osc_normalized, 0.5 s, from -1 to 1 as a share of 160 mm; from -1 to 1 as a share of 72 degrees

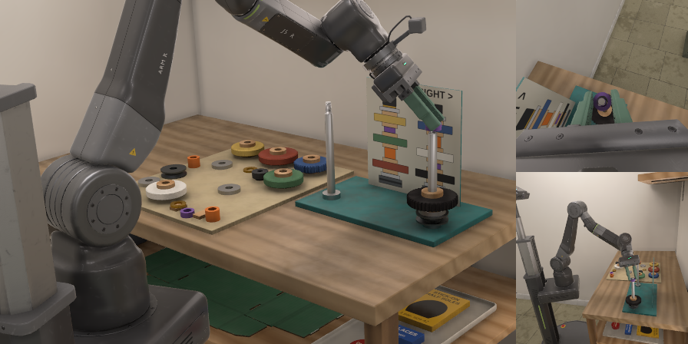R 509 -416 209, 2 -64 -77, -100 -3 0, 27. Base. Camera -926 -705 617, 87 38 -32, 38 -92 -6

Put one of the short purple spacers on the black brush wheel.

[-0.001, -0.002, -0.253, 0.000, 0.000, 0.000, 0.67, 0.000, 0.000, 0.000]
